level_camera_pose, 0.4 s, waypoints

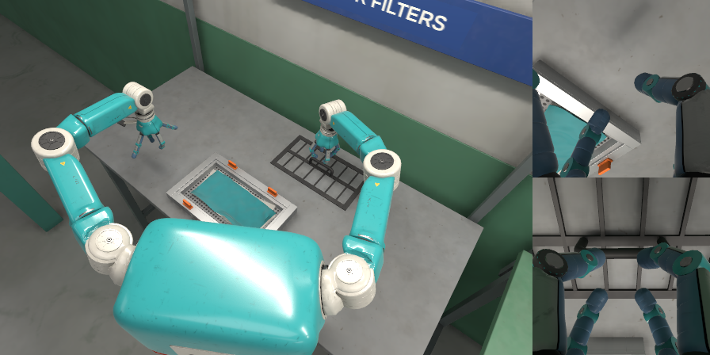R 218 939 815, 0 100 0, 9 0 -100, 40, tips 0 -27 123, 26 0 123, 0 27 123, -26 0 123. L -396 880 819, 0 100 0, -76 1 65, 34, tips 0 24 123, 94 0 111, 0 -24 123, -92 0 112. Base. Camera 1030, 0 80 60, 100 0 0
R555735454500600500509500400040t500500500i500500500m500500500r500500500 L401720455500600500424501565034t500500500i500500500m500500500r500500500 B500500500

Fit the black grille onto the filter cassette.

R555751454500600500508500400040t500499500 L401720455500600500423500563035i503500497r497500497
